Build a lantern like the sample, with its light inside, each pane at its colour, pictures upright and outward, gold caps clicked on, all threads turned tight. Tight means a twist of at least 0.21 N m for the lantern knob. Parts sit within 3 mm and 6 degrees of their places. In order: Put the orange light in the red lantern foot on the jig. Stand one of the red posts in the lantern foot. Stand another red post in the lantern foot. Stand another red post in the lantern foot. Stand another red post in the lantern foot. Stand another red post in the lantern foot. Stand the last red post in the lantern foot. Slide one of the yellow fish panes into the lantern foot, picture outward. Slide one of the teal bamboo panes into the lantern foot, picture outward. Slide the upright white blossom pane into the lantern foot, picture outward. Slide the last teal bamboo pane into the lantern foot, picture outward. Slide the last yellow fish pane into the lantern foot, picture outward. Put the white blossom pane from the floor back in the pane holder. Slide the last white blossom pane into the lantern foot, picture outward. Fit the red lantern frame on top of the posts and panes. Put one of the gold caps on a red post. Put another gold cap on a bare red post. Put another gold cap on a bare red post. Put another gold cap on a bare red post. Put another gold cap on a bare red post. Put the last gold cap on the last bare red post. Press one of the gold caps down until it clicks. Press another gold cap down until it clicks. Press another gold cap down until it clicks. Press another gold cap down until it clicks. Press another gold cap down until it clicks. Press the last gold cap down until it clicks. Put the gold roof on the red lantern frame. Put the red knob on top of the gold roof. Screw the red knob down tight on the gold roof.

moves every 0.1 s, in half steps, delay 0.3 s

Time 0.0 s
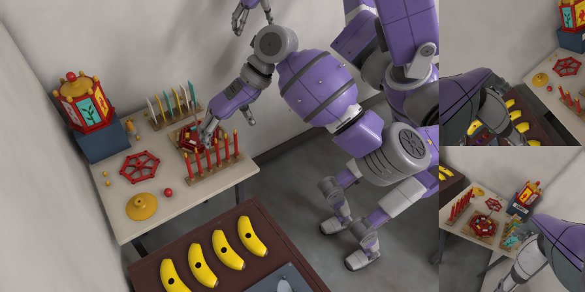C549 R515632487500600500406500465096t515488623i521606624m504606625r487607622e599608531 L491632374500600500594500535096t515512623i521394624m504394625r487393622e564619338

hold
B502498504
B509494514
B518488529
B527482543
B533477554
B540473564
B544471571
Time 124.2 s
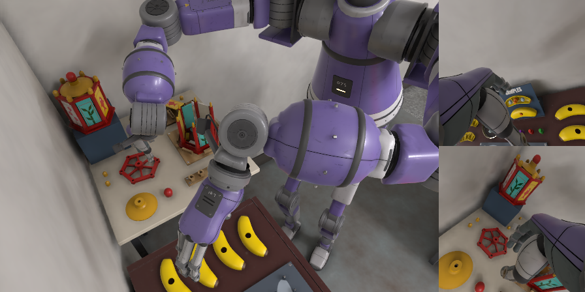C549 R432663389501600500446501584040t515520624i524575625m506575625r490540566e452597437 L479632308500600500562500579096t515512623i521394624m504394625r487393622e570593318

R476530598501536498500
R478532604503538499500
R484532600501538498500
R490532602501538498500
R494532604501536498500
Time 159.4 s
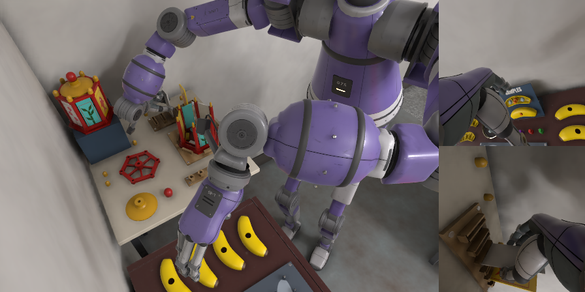C549 R433694473571559539454497589037t516520624i523575625m507569625r490543556e456616465 L479633308500600500562500579096t515512623i521394624m504394625r487393622e570593318

Rt500510498i499489498
hold
hold
Re495490491
Re493482486
Re492482484
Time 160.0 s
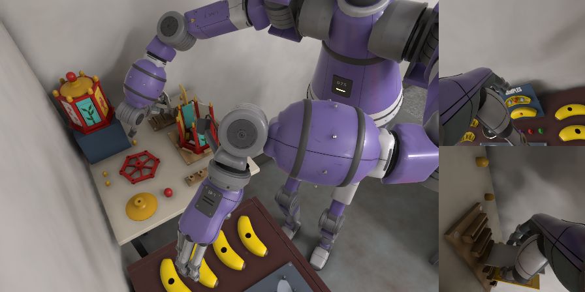C549 R433695472570559541454493588036t516521624i524575626m506569625r490543556e456618463 L479632308500600500562500579096t515512623i521394624m504394625r487393622e570593318

Re494484484
Re492484482
Re493484480
Re494484478
Re495484476
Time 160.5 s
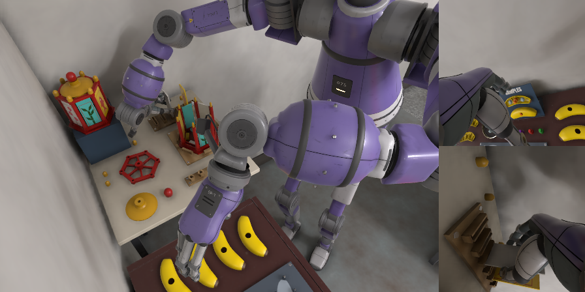C549 R433695472570559541454493589036t516521624i524575626m506569625r490543556e455614460 L479632308500600500562500579096t515512623i521394624m504394625r487393622e570593318

hold
hold
Rt500510498i499491498m501500500
R502500501500498500500t500505499i499496499
Rt500499500i500500501m499500500
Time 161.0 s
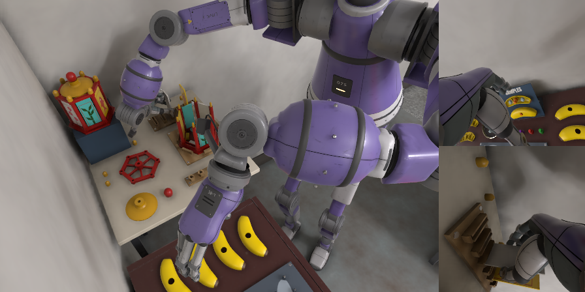C549 R433695472570559541454493589036t516521624i524575626m506569625r490543556e453610454 L479633308500600500562500579096t515512623i521394624m504394625r487393622e570593318

R500500500500498500500i500501500m499501500
Rt500498500i500501500m499502500
Rt500498500i500502500m500503500
Rt500497500i500503500m500504500
Rt500492500i500507500m501511500r500498504
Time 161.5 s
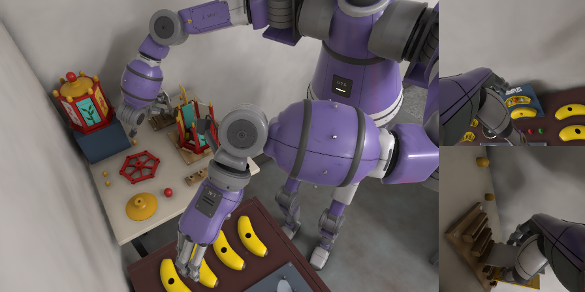C549 R433695472569559542453493588039t516519624i524576626m505570625r490543556e453610455 L479633308500600500562500579096t515512623i521394624m504394625r487393622e570593318

Rt499492500m501511500r500497506
R498498499500502500500r500498508
R494494498
R490488494r500500504e500502504
R486484492e500502504
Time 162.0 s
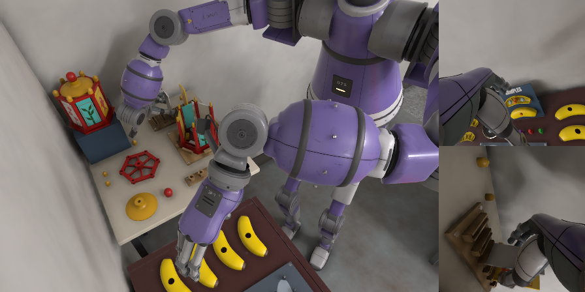C549 R433695472569559542453493588057t515511624i524583626m506582625r490541560e453610455 L479632308500600500562500579096t515512623i521394624m504394625r487393622e570593318

R484482491e501502503
R482480486r500500501e500504500
R481484473e500510485
R480490459e500514468
R484498454
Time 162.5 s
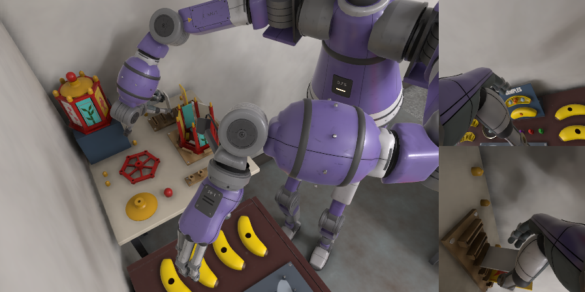C549 R430691470570559541454493588059t515509624i524584626m506583625r490540565e454610455 L479632308500600500562500579096t515512623i521394624m504394625r487393622e570593318

R492506462
R497506477
hold
R500500500
hold
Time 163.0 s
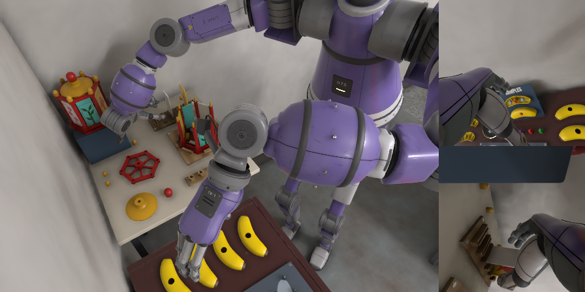C549 R426690460570559541453493588059t515509624i524584626m506583625r490540566e454614448 L479633308500600500562500579096t515512623i521394624m504394625r487393622e570593318

R500498500499498502500t500504500i500499499m500497500
R500486500494484508500t500509500i500493499m500492500
R503474499491468516500t500513500i500489500m500488500
R506464500485454520500t500511500i500488500m500488500
R511462500480446522500t500510500i500488500m500488500
R512458503476442522500t500509500i500488500m500493500
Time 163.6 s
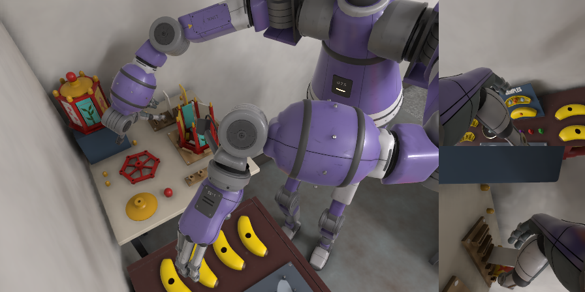C549 R425689460566561544450493586053t515513624i524582625m506580625r490540566e453612450 L479633308500600500562500579096t515512623i521394624m504394625r487393622e570593318

R516456504472438521500t500508500i500495500m500494500
R516452509466432518500t500503500i499496500m500496500
R517452516465430516500t500503500e601508657
R520458526463430511500t500504499i499496499m500497499r500500499e632504651
R524472536463432506500t500499500i500499500m500499500r500499500
